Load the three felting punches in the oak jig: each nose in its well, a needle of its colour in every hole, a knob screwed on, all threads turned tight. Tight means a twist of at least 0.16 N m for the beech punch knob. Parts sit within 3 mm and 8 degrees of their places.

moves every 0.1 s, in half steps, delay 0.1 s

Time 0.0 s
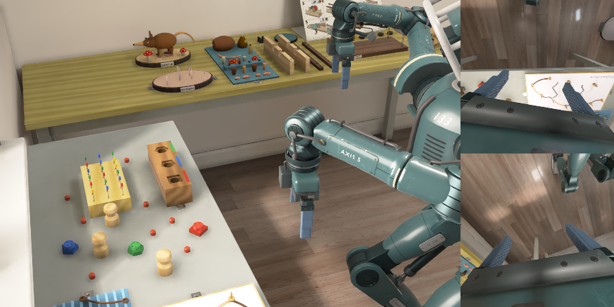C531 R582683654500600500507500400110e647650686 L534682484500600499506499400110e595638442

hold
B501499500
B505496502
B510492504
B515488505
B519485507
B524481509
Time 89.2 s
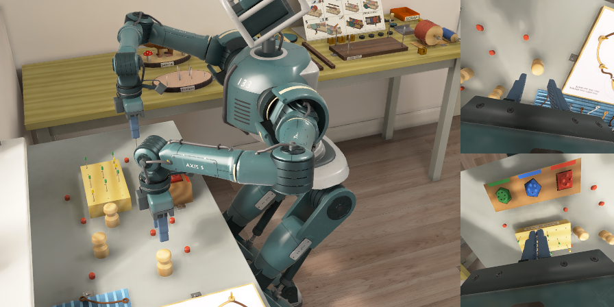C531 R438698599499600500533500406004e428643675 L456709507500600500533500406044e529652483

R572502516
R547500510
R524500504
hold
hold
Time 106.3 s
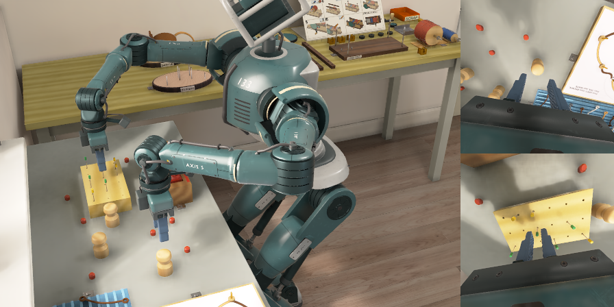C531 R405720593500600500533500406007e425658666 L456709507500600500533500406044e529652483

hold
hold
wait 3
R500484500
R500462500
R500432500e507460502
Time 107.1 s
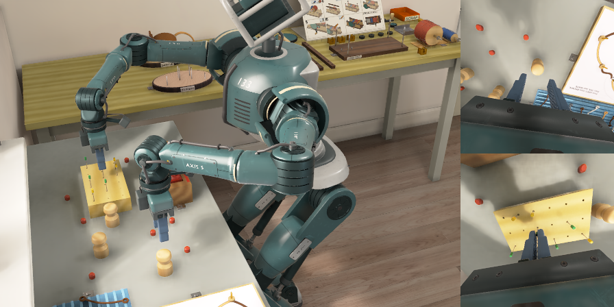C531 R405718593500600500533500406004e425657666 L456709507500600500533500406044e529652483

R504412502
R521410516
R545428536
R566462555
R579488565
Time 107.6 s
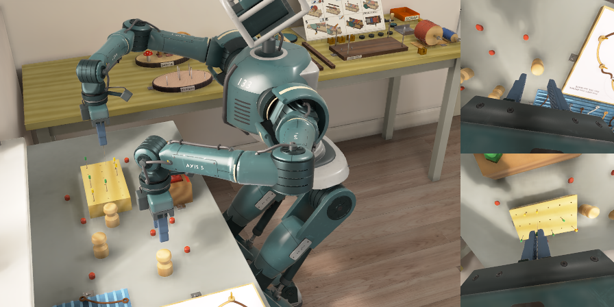C531 R411698597500600500533500406004e427646674 L456709507500600500533500406044e529652483

R584502571
R586502569
R586504569e522494570
R579504565
R562504550
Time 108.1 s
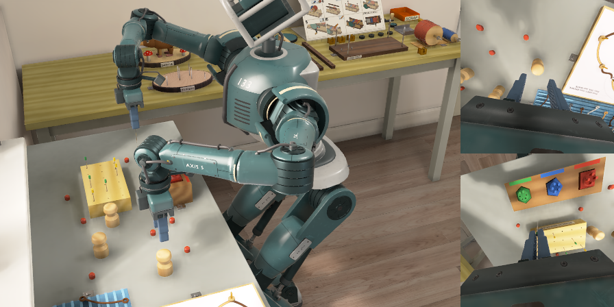C531 R432698616499600500533500406004e432645693 L456709507500600500533500406044e529652483

R542502533
R521502516
hold
hold
hold
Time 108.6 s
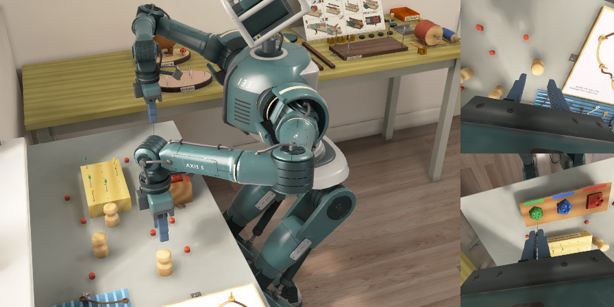C531 R440698622500600500533500406004e434646698 L456709507500600500533500406044e529652483

R513500497
R525502495
R525508495
R517516496
R510520500
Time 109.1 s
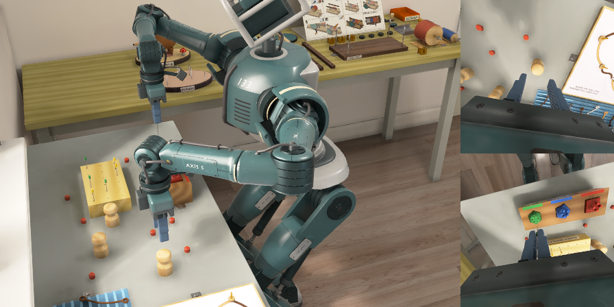C531 R445700621500600500533500406004e433646696 L456709507500600500533500406044e529652483

R503520500
R500528500
R499542498
R497554500e495518497
R497560500
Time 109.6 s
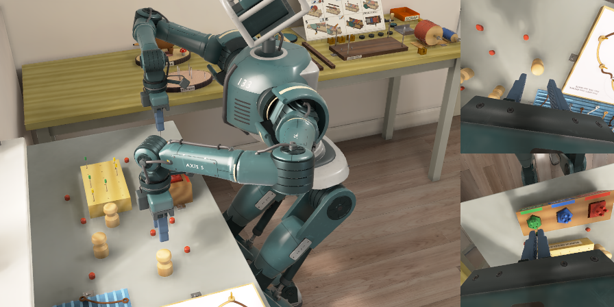C531 R445709621500600500533500406004e432650696 L456709507500600500533500406044e529652483

R499550498
R499534498500500500510
R500516500
hold
R500500500
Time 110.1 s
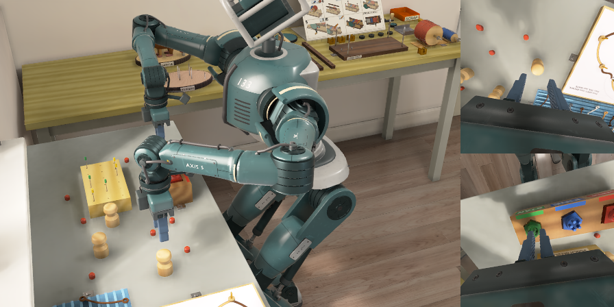C531 R445717621500600500533500406014e431653695 L456709507500600500533500406044e529652483

hold
hold
hold
hold
hold
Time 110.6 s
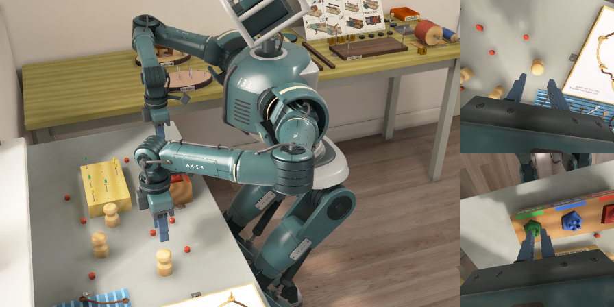C531 R445717621500600500533500406014e431654695 L456709507500600500533500406044e529652483

R490490498500500500504
R479484494
R453486487
R427494480
R408500477
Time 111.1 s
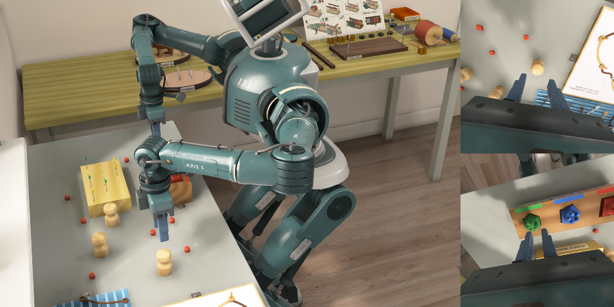C531 R438715619500600500533500406018e430653694 L457709507500600500533500406044e529652483

R404500475e491498474
R402498475
R402498475
R402500475
R404500475
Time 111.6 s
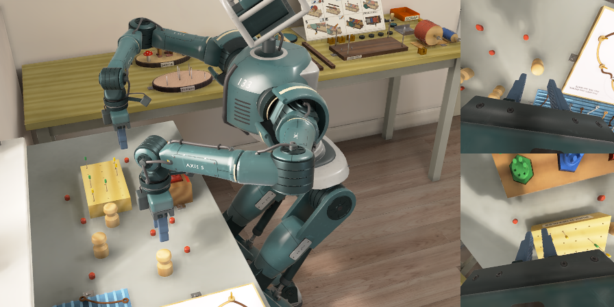C531 R410715611501600500533500406018e427655685 L456709507500600500533500406044e529652483

R404498475
R410502476
R434512482
R460524489500500503500
R481526495
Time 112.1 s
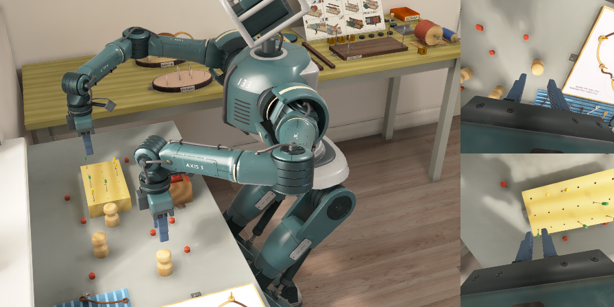C531 R391717606501600501533500406018e425658673 L456709507500600500533500406044e529652483

R493522498
R500512500
hold
R500500500
R500500500498500501482
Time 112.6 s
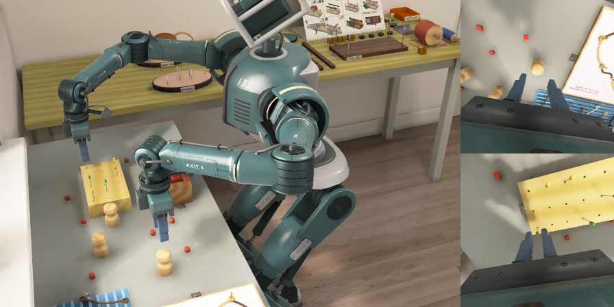C531 R390720606500600501533500406018e425659673 L456709507500600500533500406044e529652483

hold
hold
hold
hold
hold
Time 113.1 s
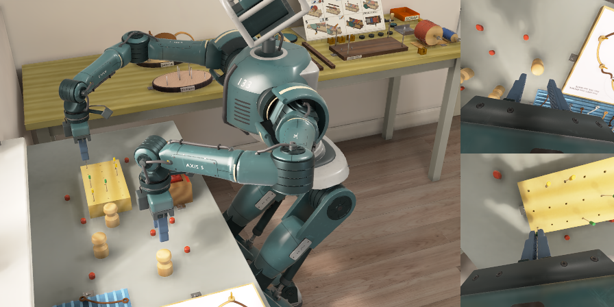C531 R390721606500600500533500406004e425659673 L456709507500600500533500406044e529652483

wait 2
R500486500
R500466500
R500438500
R504418502e506456498
R519410505
R541422513
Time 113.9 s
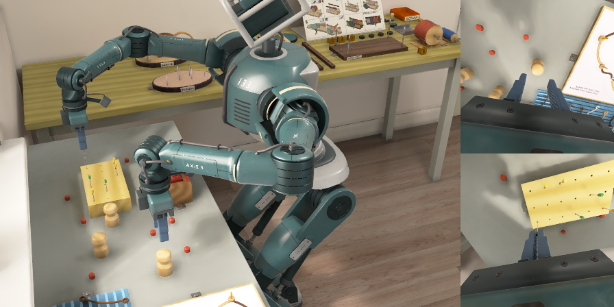C531 R390706606500600500533500405004e426651674 L456709507500600500533500406044e529652483

R569454521
R590484527
R598500531
R601504531500500497500
R601504531e517492546
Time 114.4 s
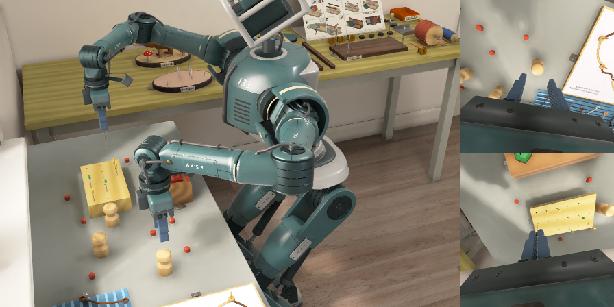C531 R411698613499600500533500406004e430648688 L456709507500600500533500406044e529652483

R601502531e517488540
R599502530502500499500
R593504527
R571504520
R544502513
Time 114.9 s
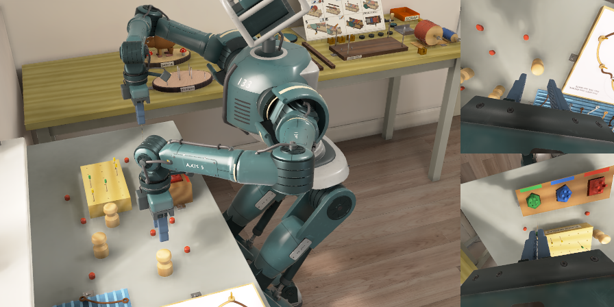C531 R436698621499600500533500406004e433646697 L456709507500600500533500406044e529652483

R521500506
R507500502
hold
hold
R510500510
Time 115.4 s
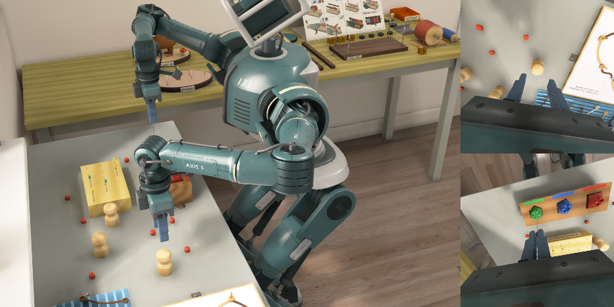C531 R440698622500600500533500406004e434646697 L456709507500600500533500406044e529652483

R518502519
R518508519
R512516511
R505520506
R501520502
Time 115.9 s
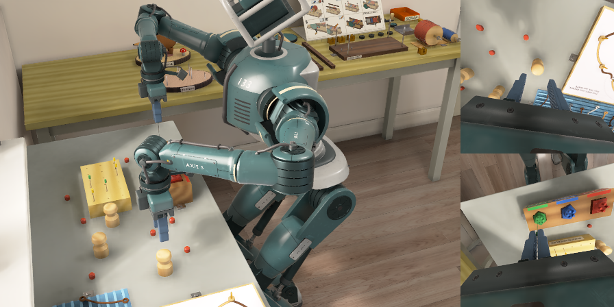C531 R443701625500600500533500406004e435647701 L456709507500600500533500406044e529652483

R500528500e499506498
R500542500e497510500
R499556498
R499562498
R499552498
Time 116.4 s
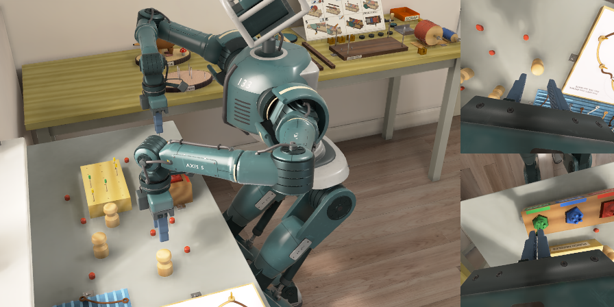C531 R443713625500600500533500406004e433652700 L456709507500600500533500406044e529652483

R500532500500500500510
R500514500
hold
hold
R500500500
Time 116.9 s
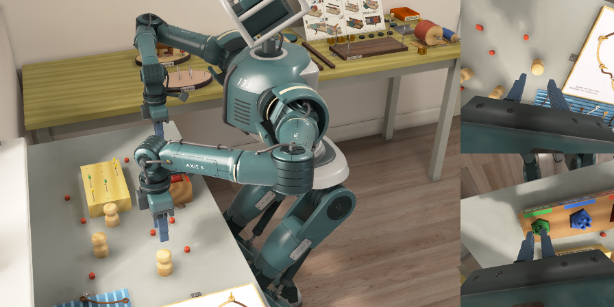C531 R443717625500600500533500406014e433654700 L456709507500600500533500406044e529652483

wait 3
R495490494500500500504
R488482482
R470486457
R454494434
R444500419e475494422
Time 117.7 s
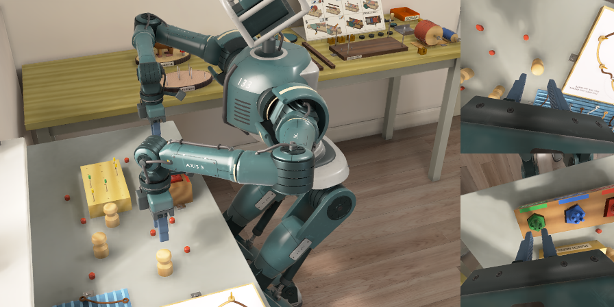C531 R439715619500600500533500406018e430653692 L457709507500600500533500406044e529652483

R443500415e478494417
R443498415
R440498415
R440500415
R440500415
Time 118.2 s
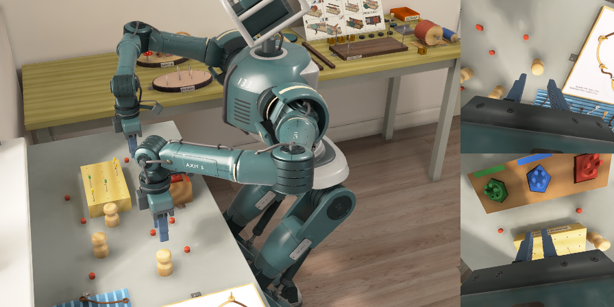C531 R424715596501600501533500406018e426653669 L456709507500600500533500406044e529652483

R443500415
R444502419
R458512439
R474522462
R486526483
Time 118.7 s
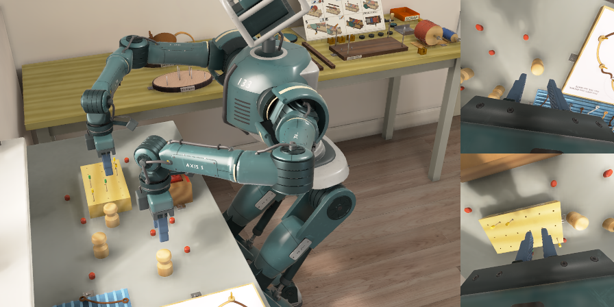C531 R412717577501600501533500406018e427657650 L456709507500600500533500406044e529652483

R493522495
hold
R500504500498500501500
hold
R500500500500500500482
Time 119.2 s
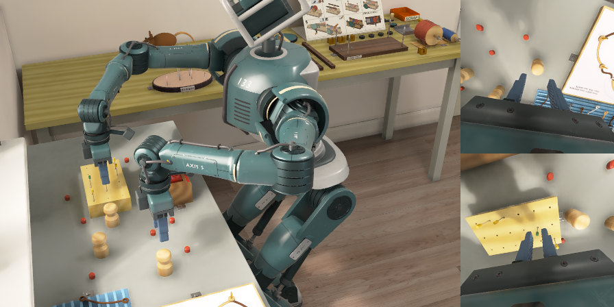C531 R411720576500600500533500406018e427658650 L456709507500600500533500406044e529652483

hold
hold
hold
hold
hold
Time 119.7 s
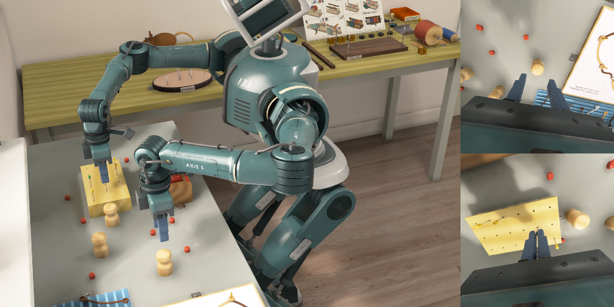C531 R411720576500600500533500406004e427658650 L456709507500600500533500406044e529652483

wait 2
R500484500
R500464500
R500436500
R504416505
R514412520e507448521
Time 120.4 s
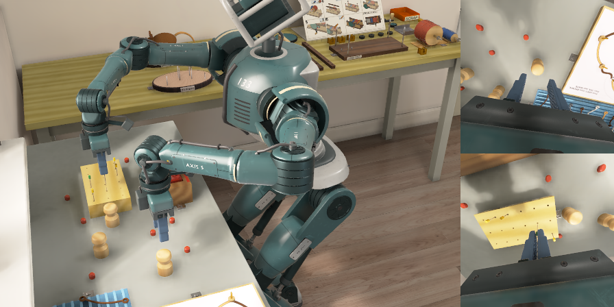C531 R411708576500600500533500406004e428653650 L456709507500600500533500406044e529652483

R527426540
R542456564
R555486582
R559500591
R559504591
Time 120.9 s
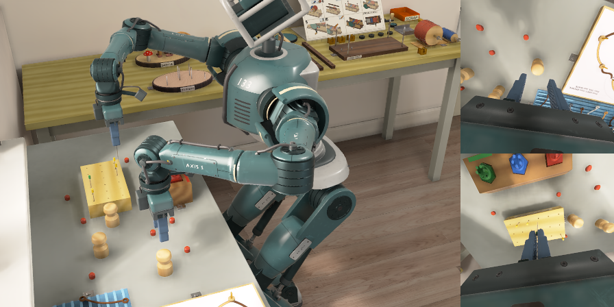C531 R422698593500600500533500406004e427646669 L456709507500600500533500406044e529652483

R559504591
R558504589
R560502588
R553502580e524500576
R541502562e523496559
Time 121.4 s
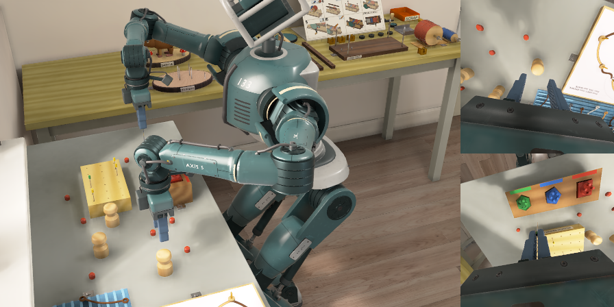C531 R437698618499600500533500406004e431646692 L456709507500600500533500406044e529652483

R529502541e516498539
R512502518e505506519
Re501504504
R500500500
hold
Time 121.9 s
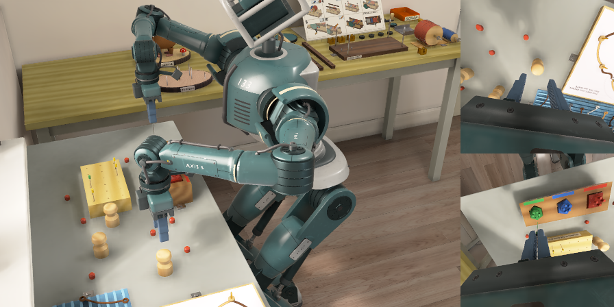C531 R440698622500600500533500406004e434646697 L456709507500600500533500406044e529652483

R500500500
hold
R506502501
R514504501
R516508500
R510514500
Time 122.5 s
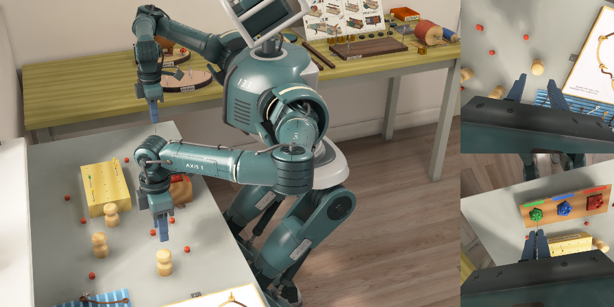C531 R442699622500600500533500406004e433646697 L456709507500600500533500406044e529652483

R504520499
R502518499
R499524498
R497538500
R497554500
